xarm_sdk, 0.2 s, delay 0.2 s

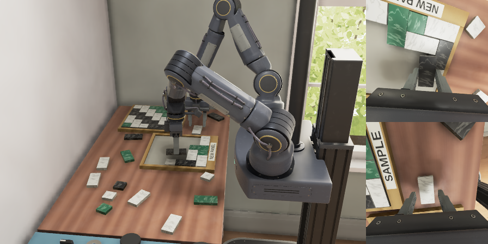R 350 -295 41, 0 0 -100, -100 4 0, 52. L 407 -33 59, 0 11 -99, -15 98 11, 39. Base. Camera 189 1340 864, 12 -89 -44, -99 -13 -2
right.set_servo_cartesian([349.8, -294.8, 41.2, 179.8, 0.0, -92.5])
right.set_gripper_position(400)
left.set_servo_cartesian([407.4, -32.6, 58.8, 173.5, 0.7, -171.5])
left.set_gripper_position(299)
base.move(0.0, 0.0, 0.0)

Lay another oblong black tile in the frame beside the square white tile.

right.set_servo_cartesian([349.7, -294.7, 41.1, 179.8, 0.0, -92.5])
left.set_servo_cartesian([410.0, -39.6, 52.0, 173.2, -0.1, -180.3])
left.set_gripper_position(235)
